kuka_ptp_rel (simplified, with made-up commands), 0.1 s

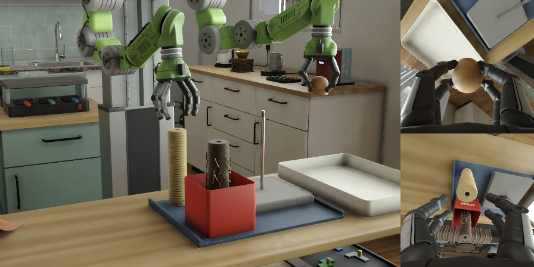R joints -7 -21 81 60 122 146 31, 503 -146 276, 14 2 -99, -12 99 0, 70, tips 18 -43 146, 18 43 146, -18 43 146, -18 -43 147. L joints 11 19 67 30 112 157 146, 591 293 327, 0 0 -100, -72 -70 0, 33, tips 19 24 145, 18 -24 145, -18 -25 146, -18 25 146. Torso joints 825. Base. Camera 1865 -860 556, -85 49 -22, 50 87 -1

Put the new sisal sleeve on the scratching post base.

R: PTP_REL {A1 0.01, A2 -0.29, A3 -0.51, A4 0.61, A5 0.33, A6 -0.41, A7 0.32}
R: GRIP(63.5)
R: SET_thumb({thumb_x 0.0, thumb_y 5.2, thumb_z 0.0})
R: SET_index({index_x 0.0, index_y -5.0, index_z 0.0})
R: SET_middle({middle_x 0.0, middle_y -5.2, middle_z 0.0})
R: SET_ring({ring_x 0.0, ring_y 5.6, ring_z 0.1})
L: GRIP(17.9)
